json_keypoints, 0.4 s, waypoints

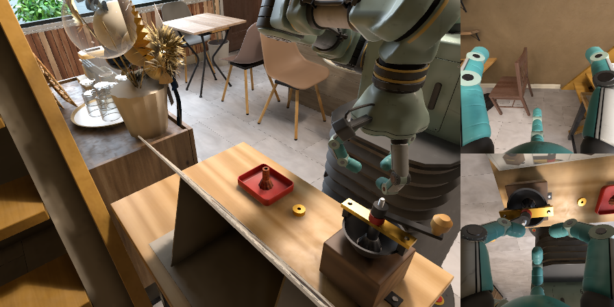R 424 131 226, 0 0 -100, -55 -84 0, 38, tips 0 -27 132, 23 14 132, -23 14 133. L 398 509 381, 99 14 -7, 15 -89 44, 142, tips 0 82 147, 71 -41 147, -71 -41 147. Base. Camera 802 324 540, -43 -70 -57, -82 56 -7
{"right": {"points": [424.9, 130.5, 345.9, 440.3, 155.1, 225.9, 408.6, 106.3, 225.9], "thumb": [0.0, -27.3, 132.3], "index": [23.3, 13.6, 132.1], "middle": [-23.4, 13.6, 132.6]}, "left": {"points": [279.8, 492.7, 389.3, 410.9, 437.1, 416.0, 386.0, 580.9, 345.4], "thumb": [0.0, 82.0, 146.6], "index": [71.1, -41.0, 146.5], "middle": [-71.1, -41.0, 146.5]}, "base": [0.0, 0.0, 0.000]}

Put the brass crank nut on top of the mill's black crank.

{"right": {"points": [416.4, 54.2, 310.8, 426.2, 82.0, 190.9, 406.0, 26.9, 190.8], "thumb": [0.0, -27.3, 132.2], "index": [23.9, 14.1, 132.0], "middle": [-23.6, 13.8, 132.6]}, "left": {"points": [280.6, 491.5, 390.0, 411.7, 436.0, 416.6, 386.7, 579.8, 346.2]}, "base": [0.0, 0.1, 0.000]}
